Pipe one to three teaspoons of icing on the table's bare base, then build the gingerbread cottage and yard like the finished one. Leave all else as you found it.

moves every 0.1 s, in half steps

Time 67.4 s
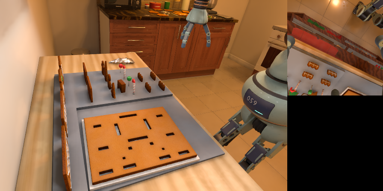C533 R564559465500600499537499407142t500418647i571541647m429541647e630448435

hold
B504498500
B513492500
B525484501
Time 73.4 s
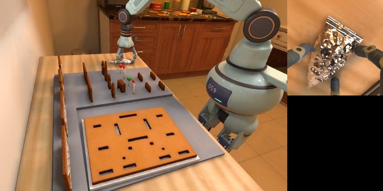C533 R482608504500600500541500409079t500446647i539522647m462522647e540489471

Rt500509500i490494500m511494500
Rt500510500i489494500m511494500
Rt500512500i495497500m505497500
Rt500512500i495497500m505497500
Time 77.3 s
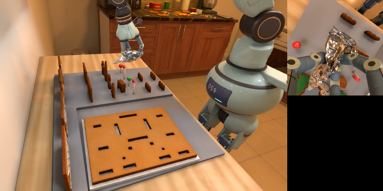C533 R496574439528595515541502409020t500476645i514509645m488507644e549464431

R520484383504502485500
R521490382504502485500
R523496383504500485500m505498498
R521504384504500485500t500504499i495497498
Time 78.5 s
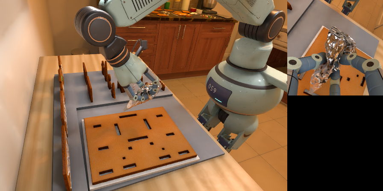C533 R511576365556578526541501409017t500478646i513508645m489506645e543492391

R506524467500500493500i494496498
R503514486
R501504497i494496497m506497497
Rt500504499
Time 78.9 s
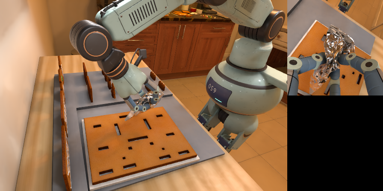C533 R512579360559577527541500409016t500478646i512507646m489506645e543498388

hold
hold
Rt500505498
hold
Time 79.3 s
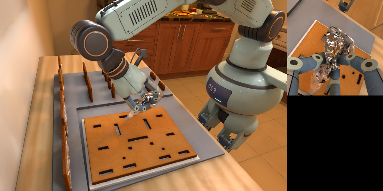C533 R512579360559577526541500409015t500478646i512507645m489506645e542498388

hold
hold
hold
hold
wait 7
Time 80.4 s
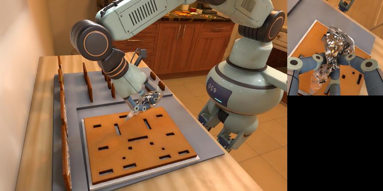C533 R512579360559577526541500409015t500479646i512507645m489506645e543498388

hold
hold
hold
hold
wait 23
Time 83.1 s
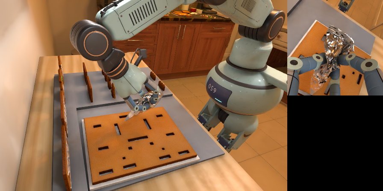C533 R512579360559577526541500409015t500479646i511507645m489506645e543498388

hold
hold
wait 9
R507500503m506497498
R512500507t500508497i490494495m511494495
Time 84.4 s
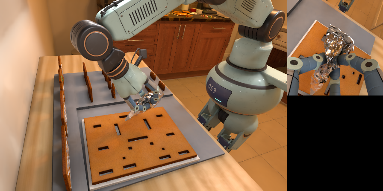C533 R512579360559577526541500409015t500479646i511507645m489506645e543497388

R514498510t500513494i484491490m516491490
R514498510i484491490m517491490
R513498508t500511495i484492490
R513500508
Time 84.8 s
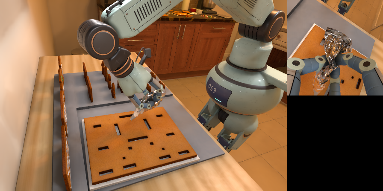C533 R515579362559577526541500409006t500485643i510502644m493504644e544493389

R508500504
Rm516493490
R500500500t500509496
R501500502
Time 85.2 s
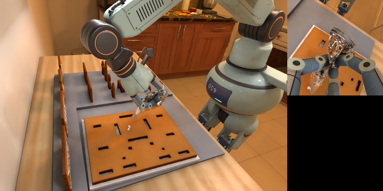C533 R516579363559577526541500409007t500485644i508504644m491501644e545491389

hold
Ri485492491
R501500502m519494489
hold
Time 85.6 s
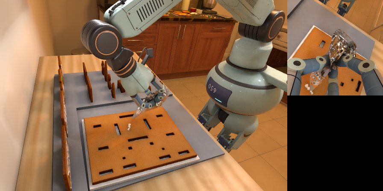C533 R517579363559577526541500409005t500486643i507503644m490501645e545491389

Rt500509496
R501500502
hold
R499498503i484493490
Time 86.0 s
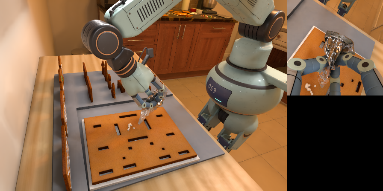C533 R517579364559577526541500409005t500486643i509502645m492505645e545491390

R499498503
R501500502m518490488
R501500502
hold
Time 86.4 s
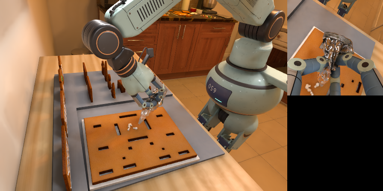C533 R517579364559577526541500409005t500487643i509502645m492505646e545490390

hold
Ri483494490
hold
hold
